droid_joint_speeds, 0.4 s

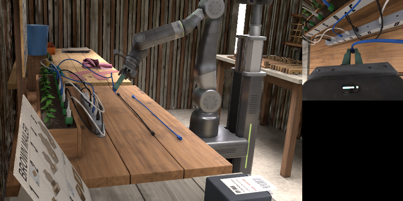R joints 5 9 100 38 41 -18, 511 -1 924, 58 36 -73, -1 -89 -45, 12. Torso joints 277. Base. Camera 844 1543 1275, -30 -92 -25, -95 30 5

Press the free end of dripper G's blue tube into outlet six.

[0.01, 0.37, -0.17, -0.17, -0.53, -1.02, 1.00, 0.000, 0.000, 0.000, 0.000]
